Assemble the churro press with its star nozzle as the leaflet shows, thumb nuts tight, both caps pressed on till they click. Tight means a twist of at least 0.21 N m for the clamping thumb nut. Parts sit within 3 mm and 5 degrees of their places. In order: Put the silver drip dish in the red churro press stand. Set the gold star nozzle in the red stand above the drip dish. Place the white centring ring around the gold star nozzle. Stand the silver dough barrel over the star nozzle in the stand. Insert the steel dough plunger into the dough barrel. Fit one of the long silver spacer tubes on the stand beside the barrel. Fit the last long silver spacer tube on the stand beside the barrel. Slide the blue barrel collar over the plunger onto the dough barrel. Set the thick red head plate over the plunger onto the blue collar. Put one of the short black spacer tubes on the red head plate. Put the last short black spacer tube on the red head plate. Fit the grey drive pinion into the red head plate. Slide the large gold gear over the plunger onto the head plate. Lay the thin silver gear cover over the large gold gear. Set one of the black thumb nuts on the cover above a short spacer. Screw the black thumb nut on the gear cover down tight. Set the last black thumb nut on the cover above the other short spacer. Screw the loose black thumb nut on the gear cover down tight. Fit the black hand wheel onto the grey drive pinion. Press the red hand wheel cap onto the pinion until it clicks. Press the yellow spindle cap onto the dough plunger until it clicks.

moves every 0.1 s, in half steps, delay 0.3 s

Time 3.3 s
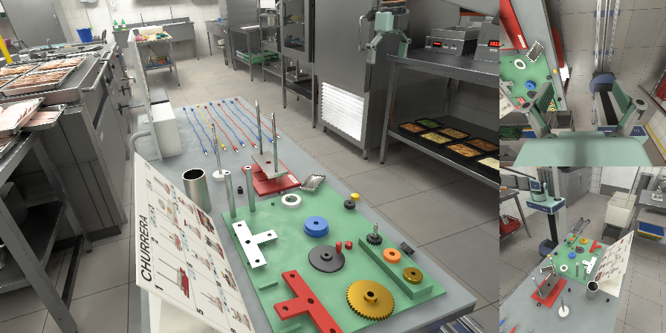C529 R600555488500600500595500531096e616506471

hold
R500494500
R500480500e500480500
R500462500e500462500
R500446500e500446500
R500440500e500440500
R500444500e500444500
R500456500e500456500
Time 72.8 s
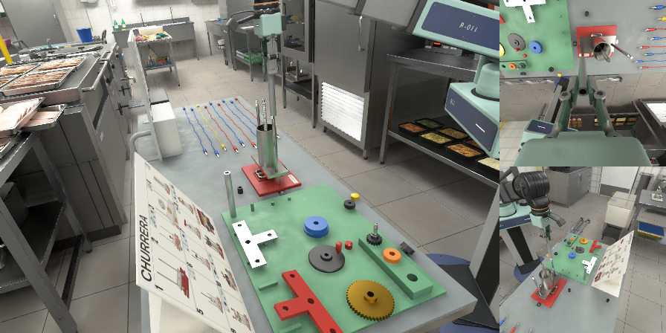C529 R513548466501600500468500595017e536499465

R500514500
R500514500
R500514500
R500512500
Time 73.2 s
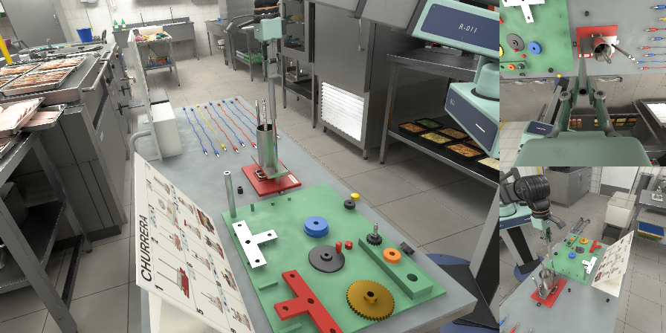C529 R513550466501600500468500595017e536501465

hold
hold
hold
R500500500
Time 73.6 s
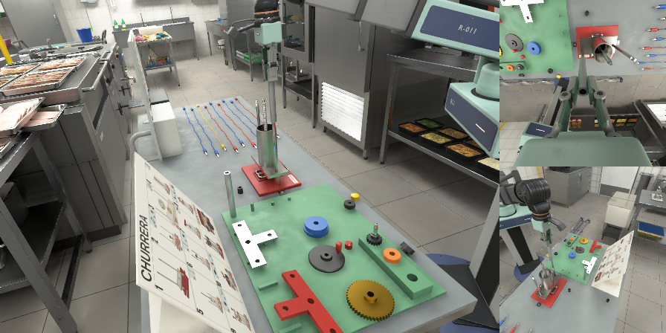C529 R513552466501600500468500595017e536503465

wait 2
R500512500
R500528500
R500552500
R500570500
R500582500
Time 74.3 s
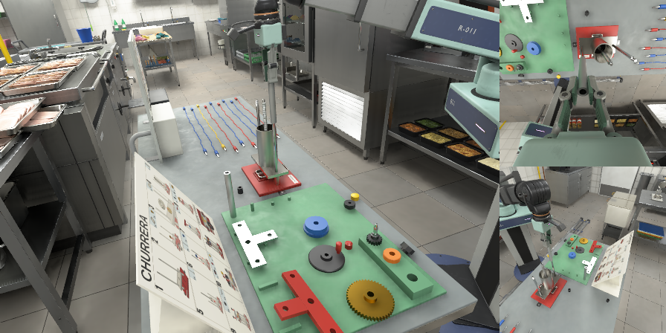C529 R513553466501600500468500595017e536504465

R500586500
R500588500
R500590500
R500590500
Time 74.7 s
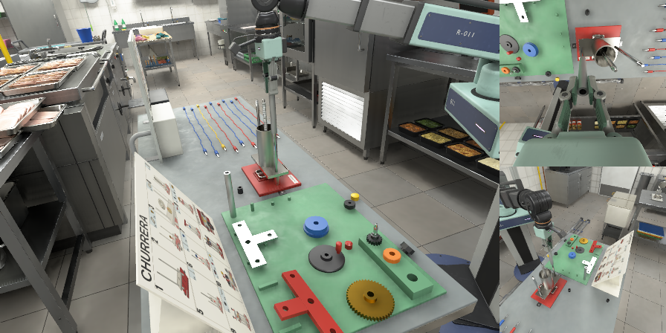C529 R513563466501600500468500595017e536512465

R500590500
R500586500
R500580500
R500564500
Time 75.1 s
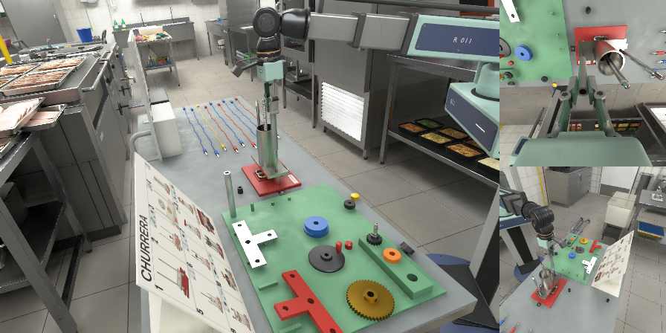C529 R513577466501600500468500595017e537524465

R500548500
R500534500
R500526500
R500518500
